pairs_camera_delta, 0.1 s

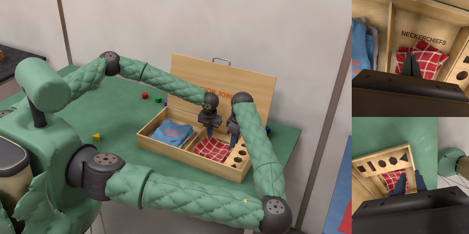R 251 110 1547, -6 81 59, -50 48 -72, 24. L 174 82 1824, 7 75 65, 86 28 -42, 2. Base. Camera 1172, 0 -83 -56

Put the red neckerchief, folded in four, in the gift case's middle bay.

R: position x=+0 y=+0 z=+0 | L: position x=+3 y=-32 z=-32 rotation rx=-0.3 ry=-1.5 rz=-0.8 grip=+3 | base forward=+0 left=+0 turn_left=+0.0
